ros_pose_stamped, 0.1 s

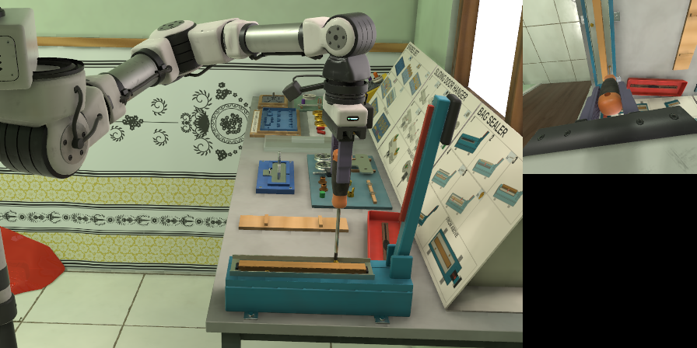R 700 -18 1058, -1 0 -100, 15 99 0, 31. Base. Camera 311 -921 1423, 25 90 -36, 96 -27 1
pose: {position: {x: 0.7000, y: -0.0184, z: 1.0583}, orientation: {x: -0.078, y: -0.997, z: 0.002, w: 0.003}}
gripper: {position: 0.0314}
base: {forward: 0.0000, left: 0.0000, turn_left: 0.000}

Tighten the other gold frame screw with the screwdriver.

pose: {position: {x: 0.6993, y: -0.0195, z: 1.0602}, orientation: {x: 0.167, y: -0.986, z: -0.001, w: 0.001}}
gripper: {position: 0.0220}
